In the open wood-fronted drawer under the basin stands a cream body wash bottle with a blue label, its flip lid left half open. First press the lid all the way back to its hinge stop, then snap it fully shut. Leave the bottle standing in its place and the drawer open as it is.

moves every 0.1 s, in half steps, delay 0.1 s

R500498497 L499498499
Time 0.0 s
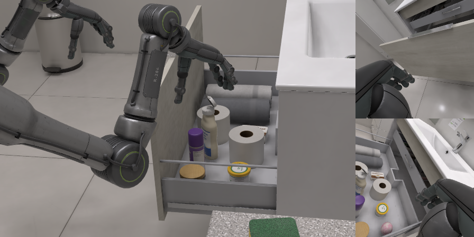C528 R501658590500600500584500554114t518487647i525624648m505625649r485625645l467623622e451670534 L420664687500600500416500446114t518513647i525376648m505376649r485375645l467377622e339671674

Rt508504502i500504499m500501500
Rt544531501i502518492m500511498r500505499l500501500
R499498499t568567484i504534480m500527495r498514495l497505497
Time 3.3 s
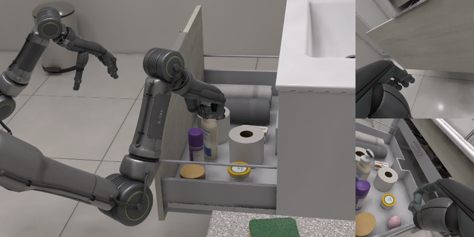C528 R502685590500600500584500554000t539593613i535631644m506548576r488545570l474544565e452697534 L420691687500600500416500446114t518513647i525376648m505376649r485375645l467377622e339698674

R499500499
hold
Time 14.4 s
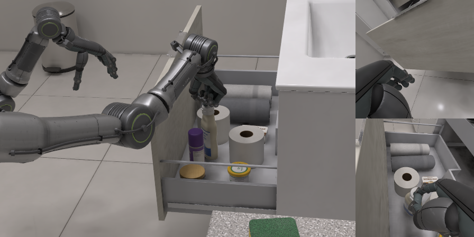C528 R497702648458591499567531568000t539593613i534631645m506548576r488545570l474544565e455664562 L420691687500600500416500446114t518513647i525376648m505376649r485375645l467377622e339698674

R497504497i496496501
R498502494
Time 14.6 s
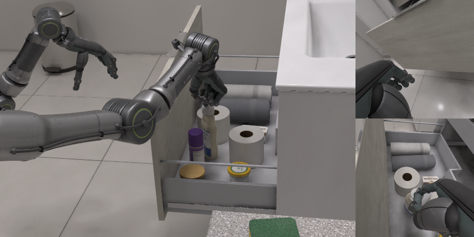C528 R497702649457590498566533567000t539593613i533630645m506548576r488545570l474544565e456661563 L420691687500600500416500446114t518513647i525376648m505376649r485375645l467377622e339698674

R498502494
R499500496
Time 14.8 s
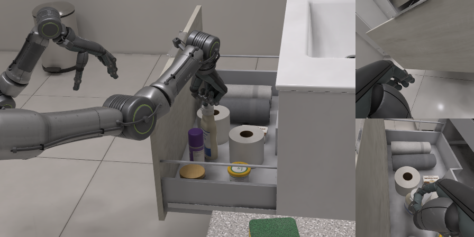C528 R497701649456590496565535567000t539593613i532629645m506548576r488545570l474544565e456659563 L420691687500600500416500446114t518513647i525376648m505376649r485375645l467377622e339698674

R499500496i498498501
R499500496i499499501
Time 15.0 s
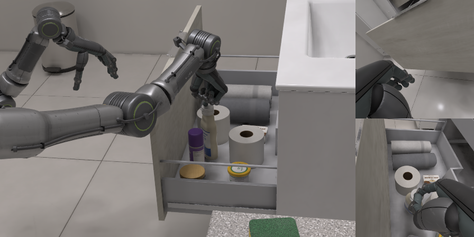C528 R497701649455589495565536567000t539593613i532628645m506548576r488545570l474544565e457657564 L420691687500600500416500446114t518513647i525376648m505376649r485375645l467377622e339698674

R499500496
R499500496i500501500
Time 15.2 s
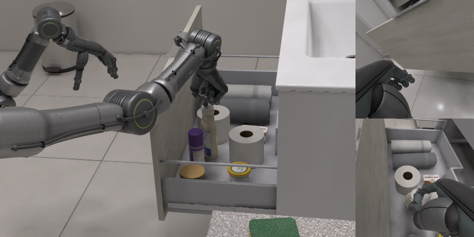C528 R497701649455589495565537567000t539593613i532629645m506548576r488545570l474544565e457656564 L420691687500600500416500446114t518513647i525376648m505376649r485375645l467377622e339698674

R499498496
Ri501500500
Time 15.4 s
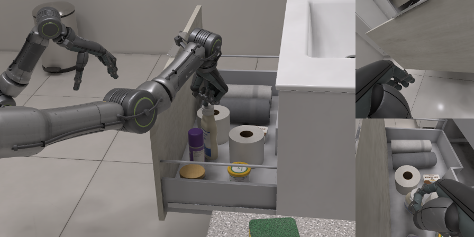C528 R498701649455589494565537567000t539593613i532629645m506548576r488545570l474544565e457655564 L420691687500600500416500446114t518513647i525376648m505376649r485375645l467377622e339698674

R499496496i501500500
R497492497i501500499
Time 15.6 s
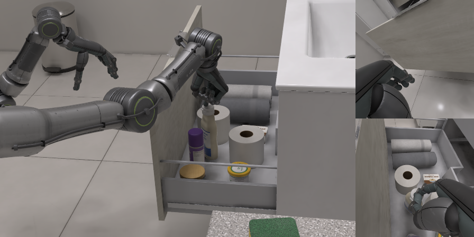C528 R498701649454589494565538566000t539593613i533630645m506548576r488545570l474544565e457655565 L420691687500600500416500446114t518513647i525376648m505376649r485375645l467377622e339698674

R497486497
R497478497i501501499
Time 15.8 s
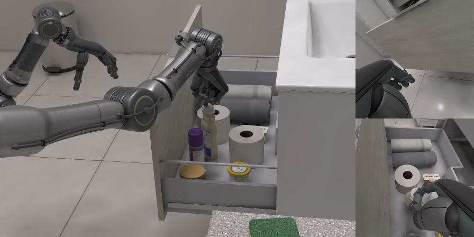C528 R498700649454589494565538566000t539593613i534629645m506548576r488545570l474544565e457654565 L420691687500600500416500446114t518513647i525376648m505376649r485375645l467377622e339698674

R500472494
R504466483500502497500
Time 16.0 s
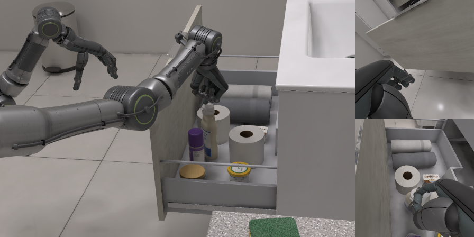C528 R497698649454589494565538566000t539593613i534630644m506548576r488545570l474544565e457654565 L420691687500600500416500446114t518513647i525376648m505376649r485375645l467377622e339697674

R508462466499504493500
R510460448499506487500
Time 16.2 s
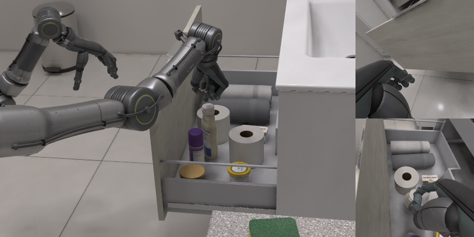C528 R498695648455589494565538566000t539593613i534630644m506548576r488545570l474544565e458654564 L420691687500600500416500446114t518513647i525376648m505376649r485375645l467377622e339697674

R513460433500508484500
R512464420498508480500
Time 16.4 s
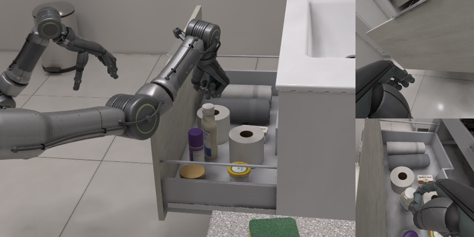C528 R499692643459591495568535564000t539593613i534630644m506548576r488545570l474544565e458658562 L420691687500600500416500446114t518513647i525376648m505376649r485375645l467377622e339697674

R511468410499510477500
R507476403499512477500
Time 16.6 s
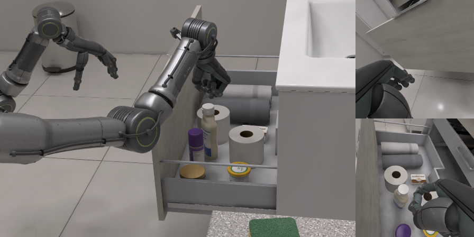C528 R501689636464593496572530562000t539593613i534630644m506548576r488545570l474544565e458665559 L420691687500600500416500446114t518513647i525376648m505376649r485375645l467377622e339697674

R505482394500514476500
R504488395500514476500
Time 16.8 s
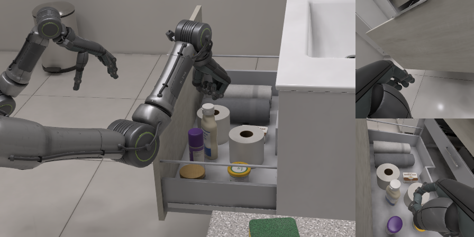C528 R501687628471596498577524559000t539593613i534630644m506548576r488545570l474544565e457672555 L420691687500600500416500446114t518513647i525376648m505376649r485375645l467377622e339697674

R502492405500512479500
R500494428498508483500
